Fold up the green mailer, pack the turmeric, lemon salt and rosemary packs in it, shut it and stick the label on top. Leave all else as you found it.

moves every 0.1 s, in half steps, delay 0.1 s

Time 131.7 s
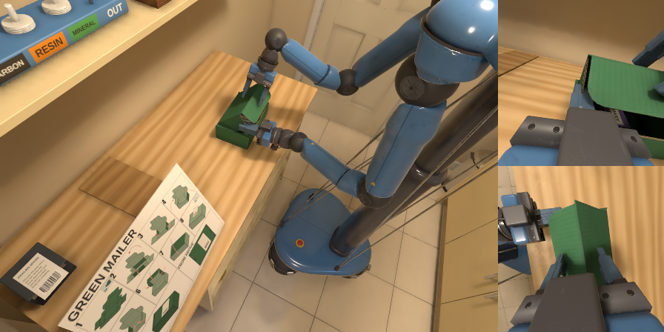C555 R518681453474593474408484537060e607658461 L508695431407508535535498594002e609670349

hold
hold
hold
L499500503
hold
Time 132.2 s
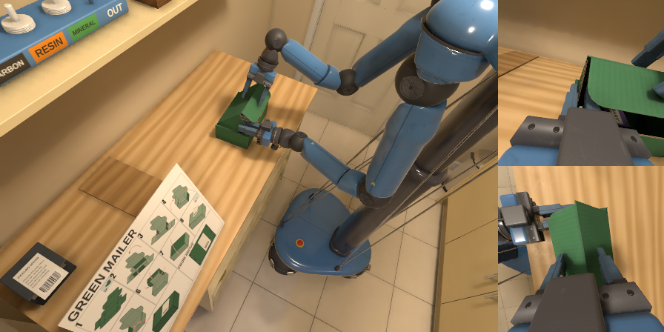C555 R518682453474593474408484537060e607658461 L508695432407509535535499594023e609670349

hold
L510500494
L526498485499502498500
L533498478494504490500
L533498473487504478500
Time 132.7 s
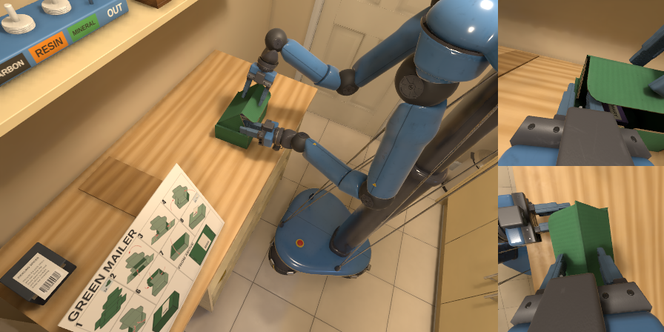C555 R518682453474593474408485537060e607658461 L511695430407510536536499593025e610669347

L532498472481504469500
L518498468476506472500
L498498466470510478500
L485496463468512482500
L483496464469512484500
